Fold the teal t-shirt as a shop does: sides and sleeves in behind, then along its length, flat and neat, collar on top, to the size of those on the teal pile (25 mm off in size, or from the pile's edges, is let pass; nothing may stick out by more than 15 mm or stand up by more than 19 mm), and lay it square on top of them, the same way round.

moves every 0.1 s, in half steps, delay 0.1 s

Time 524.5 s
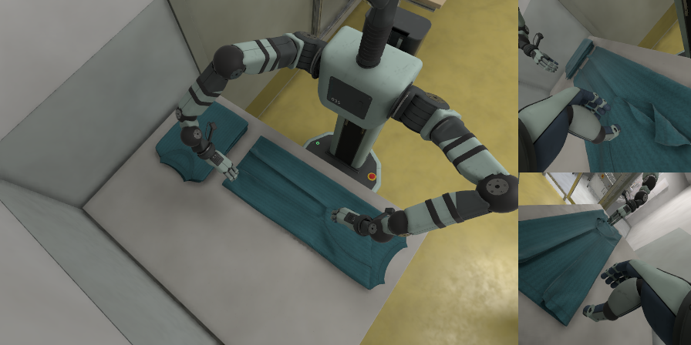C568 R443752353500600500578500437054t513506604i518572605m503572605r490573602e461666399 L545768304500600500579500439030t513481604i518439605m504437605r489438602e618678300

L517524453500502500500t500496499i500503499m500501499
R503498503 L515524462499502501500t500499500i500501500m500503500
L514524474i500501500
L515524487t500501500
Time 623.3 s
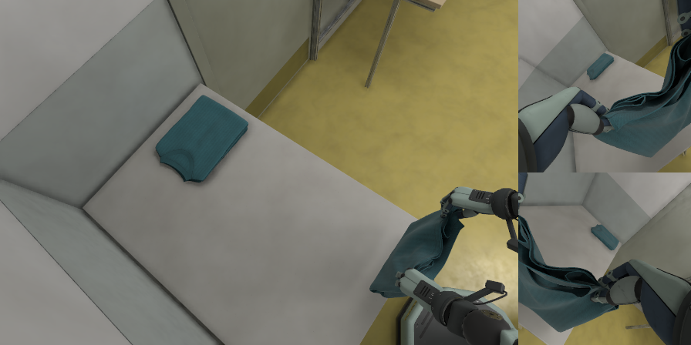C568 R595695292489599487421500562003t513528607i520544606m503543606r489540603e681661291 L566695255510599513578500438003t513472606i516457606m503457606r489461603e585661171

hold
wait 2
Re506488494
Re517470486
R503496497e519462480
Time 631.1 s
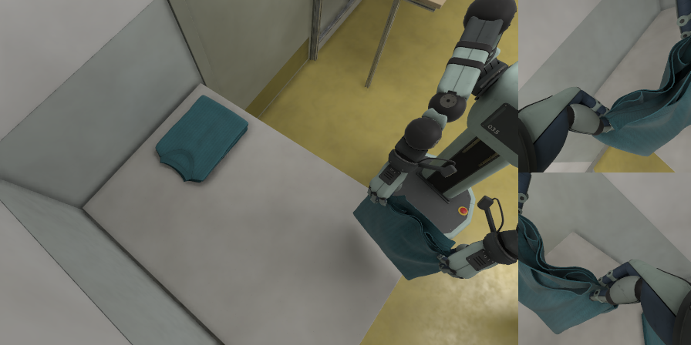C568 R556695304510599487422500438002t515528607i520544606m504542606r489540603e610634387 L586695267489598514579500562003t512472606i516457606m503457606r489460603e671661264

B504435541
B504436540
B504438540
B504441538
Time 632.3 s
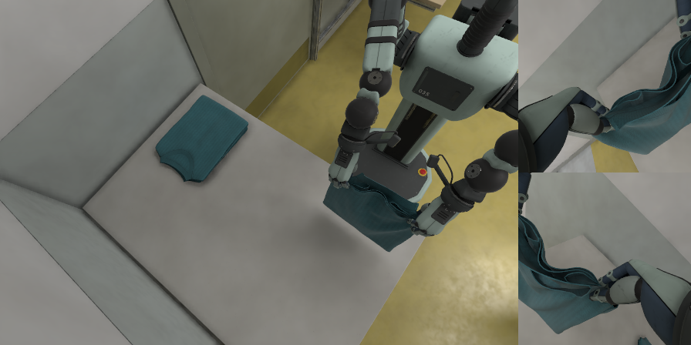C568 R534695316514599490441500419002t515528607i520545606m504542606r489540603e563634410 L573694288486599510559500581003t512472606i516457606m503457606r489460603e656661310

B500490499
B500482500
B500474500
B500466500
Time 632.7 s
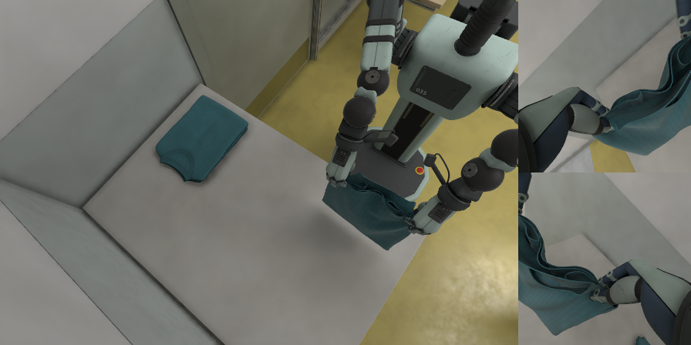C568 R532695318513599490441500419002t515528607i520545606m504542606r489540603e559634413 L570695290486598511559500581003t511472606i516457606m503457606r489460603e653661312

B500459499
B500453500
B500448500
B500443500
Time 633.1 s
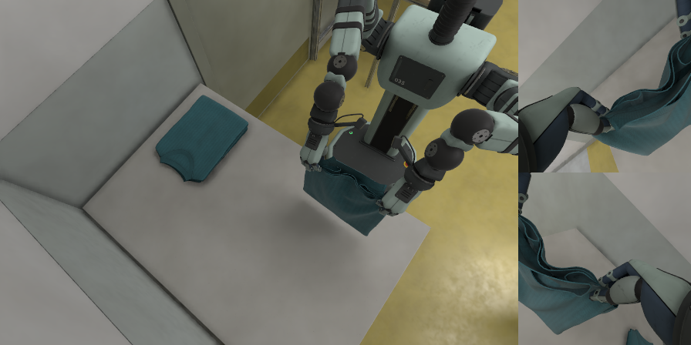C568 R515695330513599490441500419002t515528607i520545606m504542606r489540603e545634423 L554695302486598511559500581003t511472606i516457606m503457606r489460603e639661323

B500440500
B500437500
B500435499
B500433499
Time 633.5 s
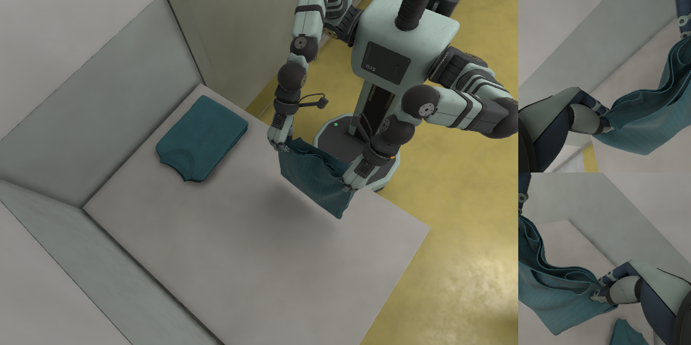C568 R494695347514599490441500419002t515528607i520545606m504542606r489540603e524634439 L532695319486598511559500581003t511472606i516457606m503457606r489460603e618661339

B500433500
B500434500
B500437500
B500438500
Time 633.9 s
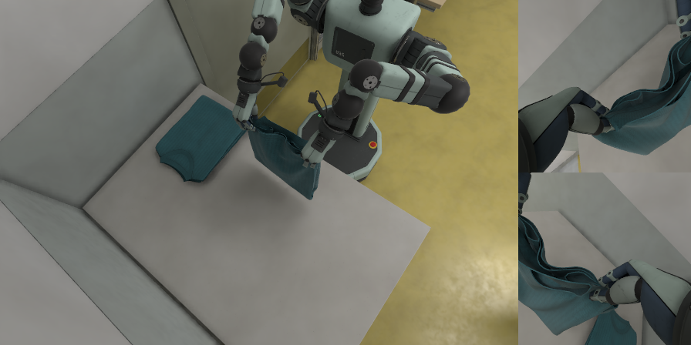C568 R470695365514599490441500419002t515528607i520545606m504542606r489540603e501634457 L509695337486598511559500581003t511472606i516457606m503457606r489460603e594661357

B500442500
B500446500
B500452500
B500459500
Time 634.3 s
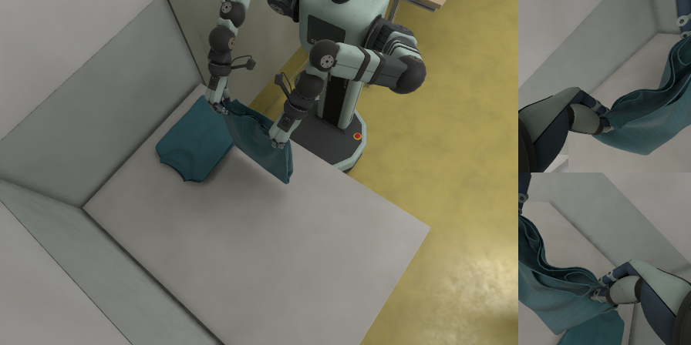C568 R450695381514599490441500419002t515528607i520545606m504542606r489540603e480634473 L489695353486598511559500581003t511472606i516457606m503457606r489460603e574661373

B500465499
B500472500
B500479500
B500487500
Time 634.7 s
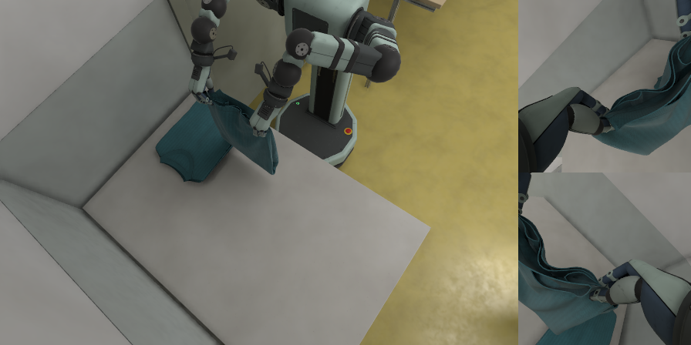C568 R438695389514599490441500419002t515528607i520545606m504542606r489540603e468634483 L477695361486599511559500581003t511472606i516457606m503457606r489460603e561661382

hold
hold
hold
B500500500
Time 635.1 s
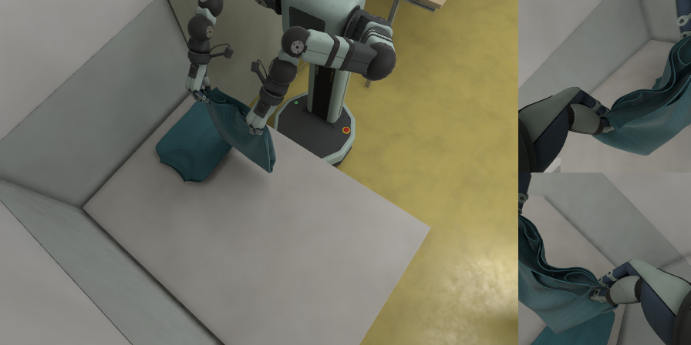C568 R437695390514599490441500419002t515528607i520545606m504542606r489540603e465634485 L476695362486598511559500581003t511472606i516457606m503457606r489460603e558661384

hold
hold
hold
hold
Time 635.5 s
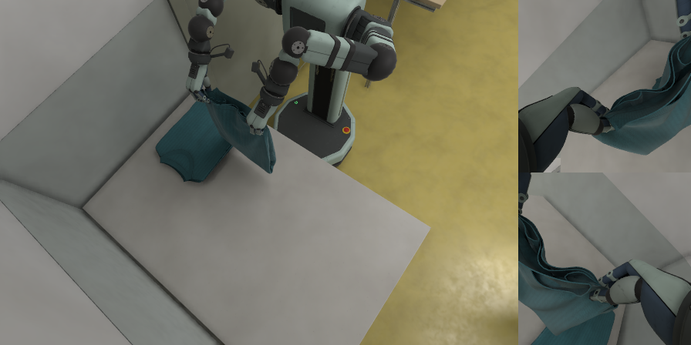C568 R437695391514599490441500419002t515528607i520545606m504542606r489540603e465634485 L476695362486598511559500581003t511472606i516457606m503457606r489460603e558661384

hold
hold
hold
hold
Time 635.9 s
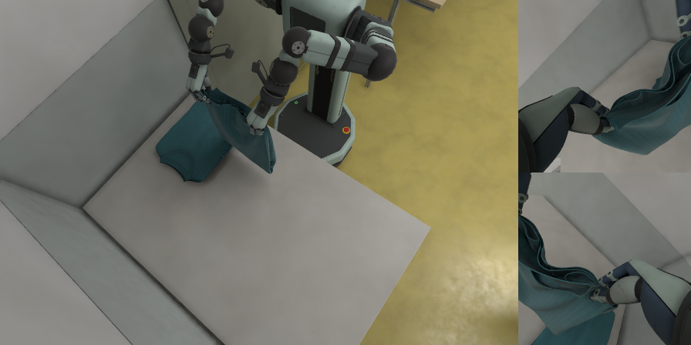C568 R437695390514599490441500419002t515528607i520545606m504542606r489540603e465634485 L476695362486598511559500581003t511472606i516457606m503457606r489460603e558661384

hold
hold
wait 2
R500498506 L500498506
R497500509 L497500509
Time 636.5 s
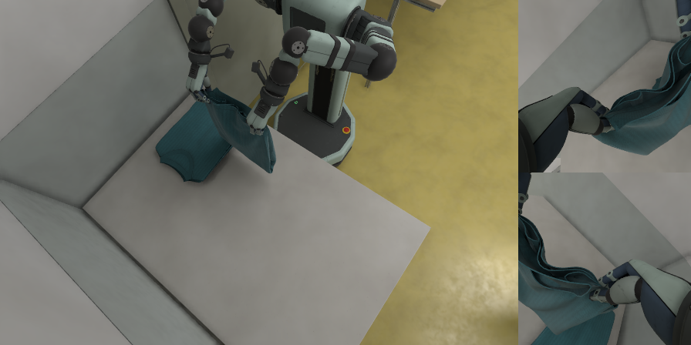C568 R437695390514599490441500419002t515528607i520545606m504542606r489540603e465634485 L476695362486598511559500581003t511472606i516457606m503457606r489460603e558661384

R496500513501500499500 L496500513501500499500e496490507
R495500514 L495500514503500500500e496486510
R493498516503500500500 L495498517503500500500e495490509
R493498519503500500500 L493500519503500500500e490492507
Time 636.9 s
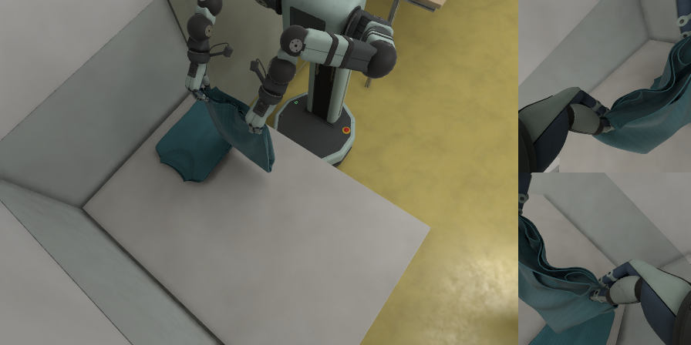C568 R436695392514599491441501419002t515528607i520544606m504542606r489540603e464634486 L475695364486598512559499581003t511472606i516457606m503457606r489460603e558659386

R489500523504500499500 L491500521504500499500e489488512
R486502529504500499500 L488502527504500499500e488484516
R485502533507500498500 L484502531506500500500e488484516
R484502537507500498500 L482502536507500498500e482484519
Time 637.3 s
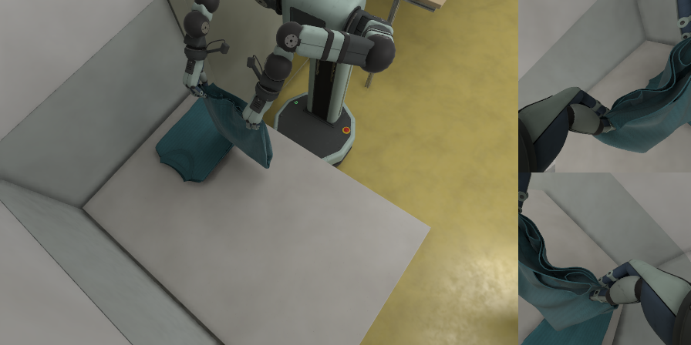C568 R434695397515599494441504419002t515528607i520544606m504542606r489540603e463633489 L472695368487598515559496580003t511472606i516457606m503457606r489460603e556656388

R480502541507500498500 L481502540508500497500e478482520
R477504544508500497500 L478502543508500497500e476482522
R476504549510502498500 L476504549510500498500e476482525
R474504553510502498500 L474506550510500498500e477482527
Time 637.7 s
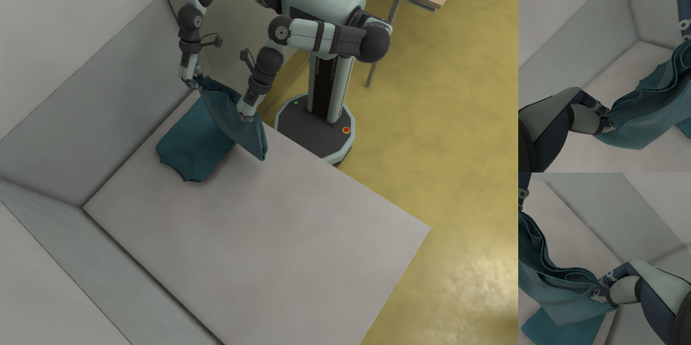C568 R429696406517599499441509420002t515528607i520544606m504542606r489540603e462632493 L468696377489597521559490580003t512472606i516457606m503457606r489460603e553652393

R474504553510500498500 L476506551510500498500e471488525
R473504554511500497500 L473504554510500498500e468498519
R471504556511500497500 L471504556511500497500e465500519
R471504556511500497500 L471506553511500497500e468494525
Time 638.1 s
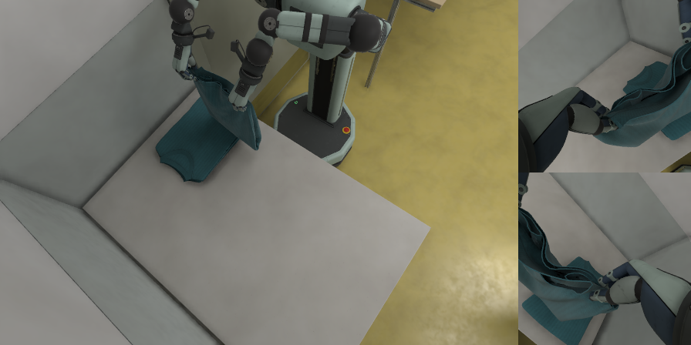C568 R423698417518598507441516421002t515528607i520544606m504542606r489540603e461632499 L461698388490596528559483579003t512472606i516457606m503457606r489460603e547649398

R476504554511500497500 L474506553510500498500e471496525
R477504550510502498500 L477504550510500498500
R478502549510502498500 L478502546510500498500
R480504544510500498500 L478504543510500498500
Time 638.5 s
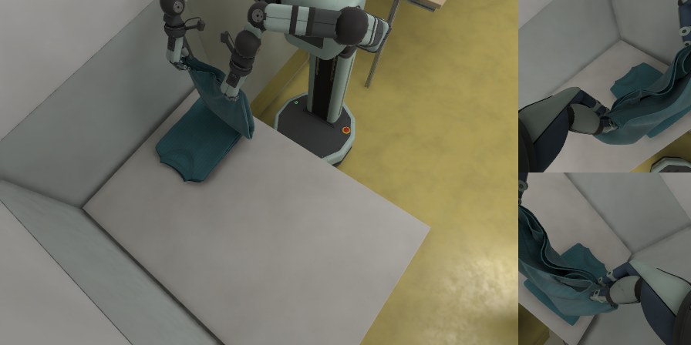C568 R417699429521597514441524423002t515528607i520544606m504542606r489540603e460632503 L455699400492593535559476577003t512472606i516457606m503457606r489460603e540648403

R481504540508500500500 L481504540508500500500
R484502537507500498500 L484504534507500498500
R486500531507500498500 L488502530507500498500
R488500527507500498500 L489502529506502500500
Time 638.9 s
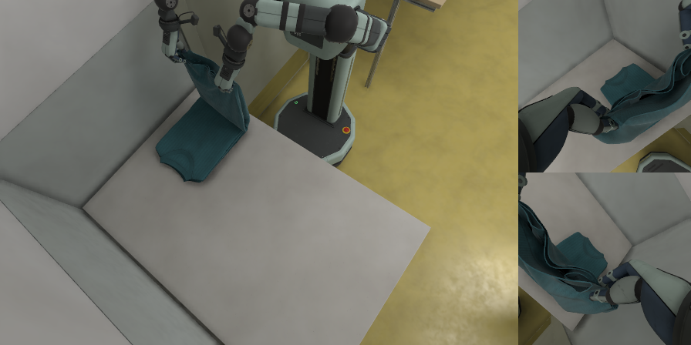C568 R413700439522595520441529425002t515528607i520544606m504542606r489540603e459632506 L450700409493591541559470575003t512472606i516457606m503457606r489460603e535649407

R492502523 L492500523504500501500t503474490
R495502517503500500500 L495500517503500500500
R497500514503500500500 L496500513503500500500
R497498511503500500500 L497500511503500500500
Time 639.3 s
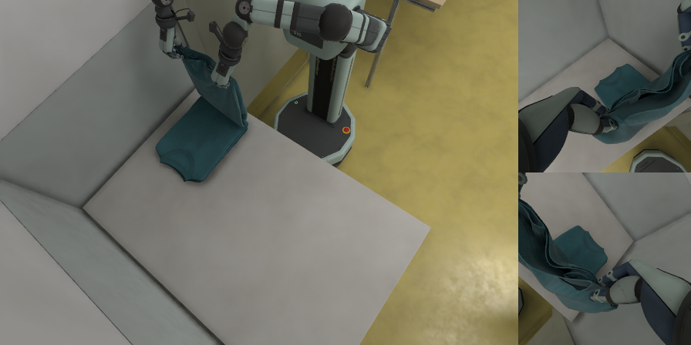C568 R410701444523594523441533426002t515528607i520544606m504542606r489540603e459632506 L447701414494590544559467574003t512472606i516457606m503457606r489460603e532650409

R499498510503500500500 L500500508
R499498507 L502498507501500499500
R501498504 L501498504
hold
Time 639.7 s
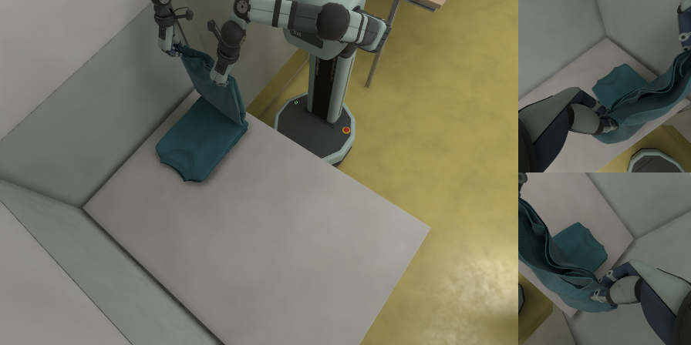C568 R409701446524594525442534426002t515528607i520544606m504542606r489540603e459632507 L446701416495589546559466573003t512472606i516457606m503457606r489460603e531650410

hold
hold
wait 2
R506498500 L507498501
hold
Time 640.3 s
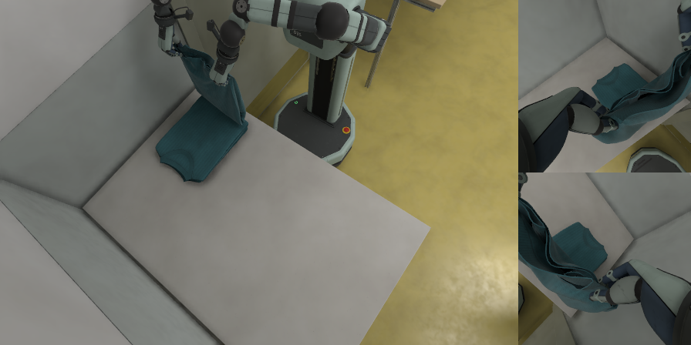C568 R409701446524594525442534426002t515528607i520544606m504542606r489540603e459632507 L446701416495589546559466573003t512472606i516457606m503457606r489460603e530650410

L506498500
hold
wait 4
R504502501 L504504501
R504508501 L504508501
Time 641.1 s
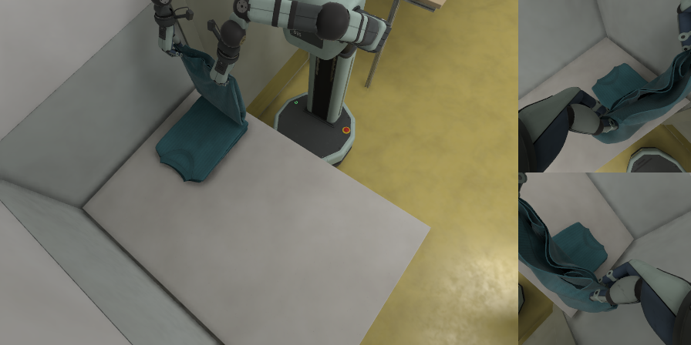C568 R409701446524594525442534426002t515528607i520544606m504542606r489540603e459632507 L446701416495589546559466573003t512472606i516457606m503457606r489460603e531650410

R504512501 L503512500
R501512501500502500500 L503514500
R501514501 L503516500
R501516501 L501516501
